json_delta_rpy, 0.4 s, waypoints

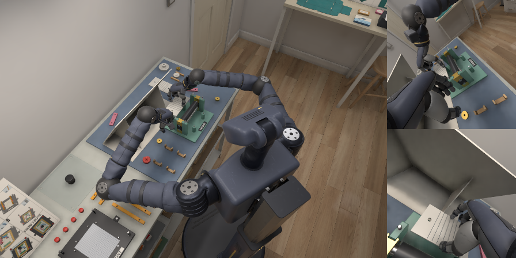R 604 -15 125, -11 6 -99, 87 49 -7, 37, tips 16 10 125, 16 80 126, 6 45 63, -10 43 56, -22 42 51. L 461 121 171, 0 0 -100, -50 87 0, 34, tips 15 -23 125, 21 -72 125, 4 -71 126, -12 -72 122, -27 -74 109. Base. Camera -204 425 1194, 47 -33 -82, -52 -85 4

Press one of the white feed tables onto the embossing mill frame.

{"right": {"position": {"x": -8.2, "y": -4.9, "z": -30.1}, "rotation": {"roll": 0.1, "pitch": 0.0, "yaw": 0.0}, "grip": 0.23, "thumb": {"thumb_x": 2.0, "thumb_y": 33.1, "thumb_z": -7.0}, "index": {"index_x": 2.5, "index_y": -32.4, "index_z": -8.4}, "middle": {"middle_x": 0.0, "middle_y": -0.1, "middle_z": 0.5}, "ring": {"ring_x": -0.3, "ring_y": -0.6, "ring_z": 0.2}, "little": {"little_x": 0.4, "little_y": 0.0, "little_z": -0.1}}, "left": {"position": {"x": -0.3, "y": -0.1, "z": -0.4}, "thumb": {"thumb_x": 0.1, "thumb_y": -0.3, "thumb_z": 0.0}, "middle": {"middle_x": 0.0, "middle_y": -0.6, "middle_z": 0.0}, "ring": {"ring_x": 0.0, "ring_y": 0.1, "ring_z": 0.0}, "little": {"little_x": 0.0, "little_y": 0.2, "little_z": 0.0}}}
